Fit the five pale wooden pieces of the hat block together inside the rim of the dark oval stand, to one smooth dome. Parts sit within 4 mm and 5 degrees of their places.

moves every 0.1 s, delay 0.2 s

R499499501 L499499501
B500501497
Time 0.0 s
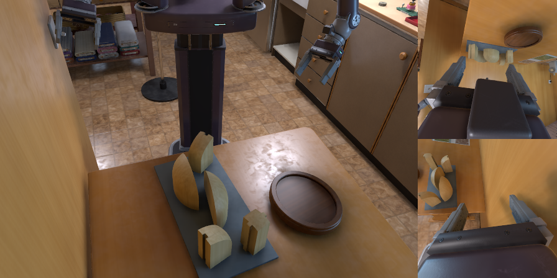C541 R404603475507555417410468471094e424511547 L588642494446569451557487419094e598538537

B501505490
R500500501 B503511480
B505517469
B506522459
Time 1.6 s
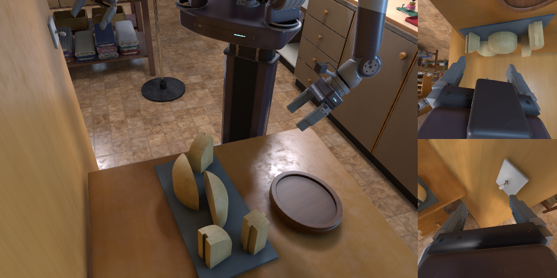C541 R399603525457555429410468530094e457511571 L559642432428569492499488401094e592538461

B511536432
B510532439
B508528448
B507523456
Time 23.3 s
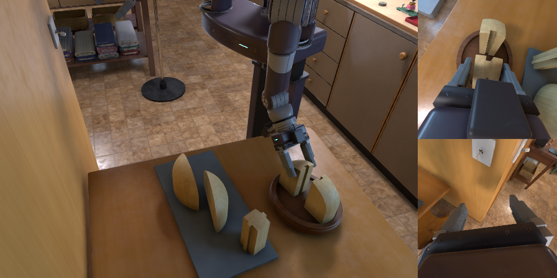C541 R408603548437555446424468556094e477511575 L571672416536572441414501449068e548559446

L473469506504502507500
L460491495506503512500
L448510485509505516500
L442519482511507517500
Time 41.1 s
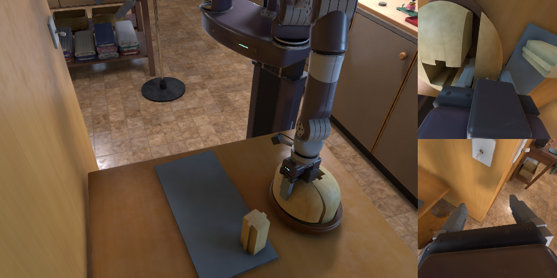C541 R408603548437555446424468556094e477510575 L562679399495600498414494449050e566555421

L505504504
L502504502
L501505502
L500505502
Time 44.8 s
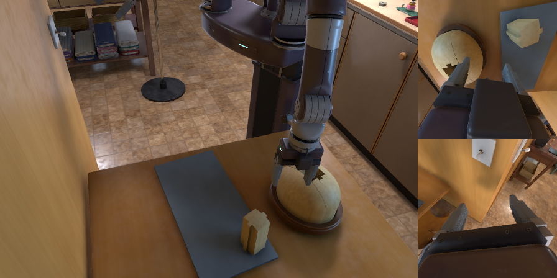C541 R408603548437555446424468556094e477510575 L552660389497600499400497507076e558545425

L473508476499535499500
L473508476499535499500
L474508478499534499500
L480506483499526499500
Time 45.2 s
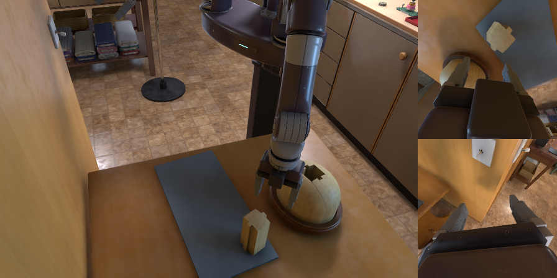C541 R408603548437555446424468556094e477510575 L540664378499600500417499555076e551555422

L487504489499516500500
L495501495499508500500
hold
hold
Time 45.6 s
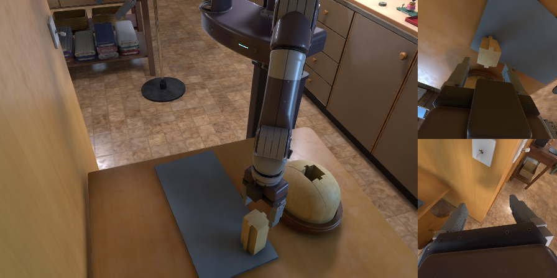C541 R408603548437555446424468556094e477510575 L533667372500600500438500578076e547561421

hold
L498510501500499501500
L496520501501499501500
L497521502
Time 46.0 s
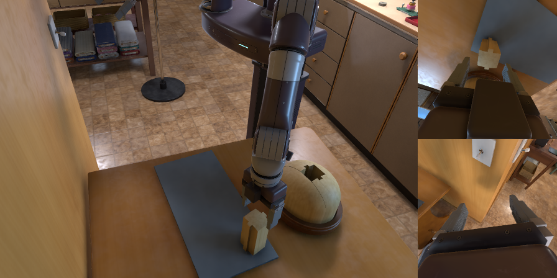C541 R408603548437555446424468556094e477510575 L533667372500600500440500580076e547562420

L499514501500500500500
L501506501
hold
L501499501
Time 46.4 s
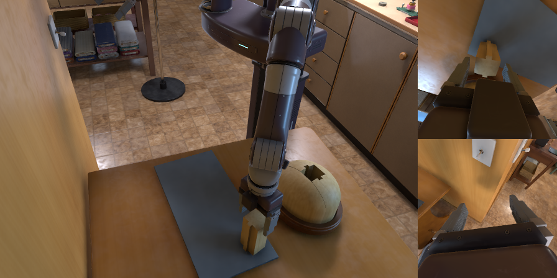C541 R408603548437555446424468556094e477510575 L531675372500600501439499580076e546569419

L500499501500500500460
hold
hold
hold
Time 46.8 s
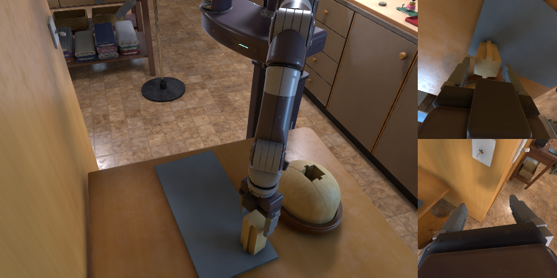C541 R408603548437555446424468556094e477510575 L531675372500600501439499580053e546569419

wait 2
L504489504500498500500
L508478507500495500500
L513463511500490500500
L519453515500486500500
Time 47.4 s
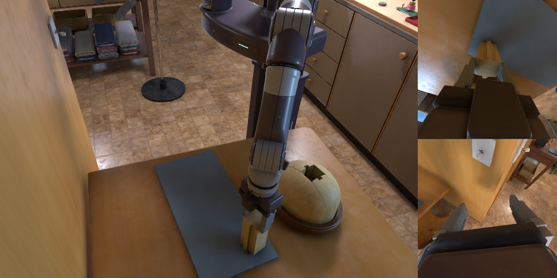C541 R408603548437555446424468556094e477510575 L532673372500600501438499578053e547564420

L525449520500479500500
L528453523500472500500
L529461524501468500500
L529467522501466500500
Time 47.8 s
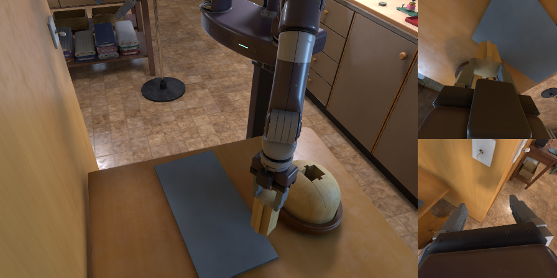C541 R408603548437555446424468556094e477510575 L540655379499600500421500561053e553544426

L528474521501465500500
L527477521500466500500
L528479523500466500500
L530481524500466500500
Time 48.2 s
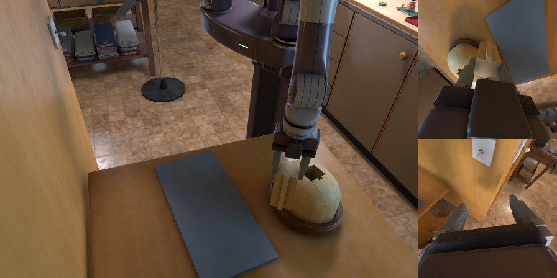C541 R408603548437555446424468556094e477511575 L552643387499600499401499517053e560531434

L533484526501467500500
L535489528501470500500
Re501500500 L535495528501476500500e519485511
L533500526500483500500
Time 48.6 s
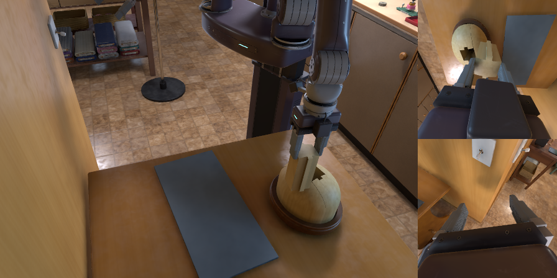C541 R408603548437555446424468556094e477510575 L564636397499600499404499471053e567523442

L524502518500490499500
L515502512501495499500
hold
L502499502500499500500
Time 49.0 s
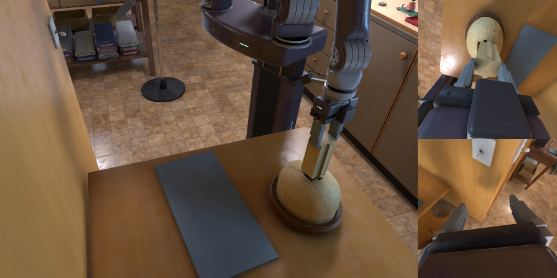C541 R408603548437555446424468556094e477511575 L575636405499600499413499451053e572520444

L500499501
hold
hold
L500501501
